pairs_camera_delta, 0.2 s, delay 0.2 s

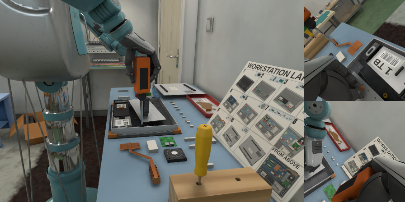R -30 -70 625, 1 95 30, 91 -14 40, 36, tips 15 19 124, 20 70 125, 4 70 125. L -32 49 835, -3 90 43, -7 -43 90, 0, tips 15 -40 123, 20 -53 125, 6 -50 125. Base. Camera 348, 0 -95 -30

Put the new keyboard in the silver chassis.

R: position x=+0 y=-1 z=+0 grip=-15 thumb thumb_x=+2 thumb_y=+29 thumb_z=-8 index index_x=-1 index_y=-20 index_z=-6 middle middle_x=-1 middle_y=-10 middle_z=-4 | L: position x=+2 y=+5 z=+0 rotation rx=+0.0 ry=+1.9 rz=-2.6 grip=+1 thumb thumb_x=+3 thumb_y=-38 thumb_z=-22 index index_x=-1 index_y=+18 index_z=-8 middle middle_x=-2 middle_y=+19 middle_z=-13 | base forward=+0 left=+0 turn_left=+0.0
